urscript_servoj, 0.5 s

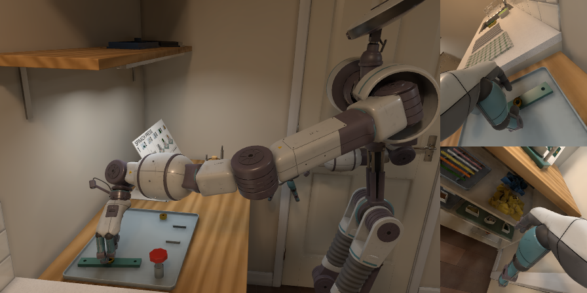R joints -40 20 15 132 13 -55 13, 232 -385 752, -9 -6 -99, 99 -14 -9, 119, tips 21 -14 152, 30 130 154, 6 130 155. L joints 74 26 -72 48 37 -98 117, 848 383 901, 0 -1 -100, 11 -99 1, 26, tips 24 -26 133, 25 -91 136, 8 -54 93. Torso joints 564. Base. Camera 454 1233 1555, 7 -95 -31, -100 -8 3
servoj([-0.7026, 0.3458, 0.2554, 2.2974, 0.2239, -0.9574, 0.2349]) # right
rq_move(0) # right
set_thumb([0.021, -0.014, 0.152]) # right
set_index([0.030, 0.130, 0.154]) # right
set_middle([0.006, 0.130, 0.155]) # right
servoj([1.2948, 0.4470, -1.2622, 0.8347, 0.6450, -1.7067, 2.0471]) # left
rq_move(199) # left
set_thumb([0.024, -0.026, 0.133]) # left
set_index([0.025, -0.091, 0.136]) # left
set_middle([0.008, -0.054, 0.093]) # left
set_torso([0.564])
set_base([0.000, 0.000, 0.0000])

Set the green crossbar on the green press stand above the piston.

servoj([1.2791, 0.3883, -1.2633, 0.7125, 0.6334, -1.6589, 2.0092]) # left
rq_move(197) # left
set_thumb([0.024, -0.025, 0.133]) # left
set_index([0.024, -0.091, 0.135]) # left
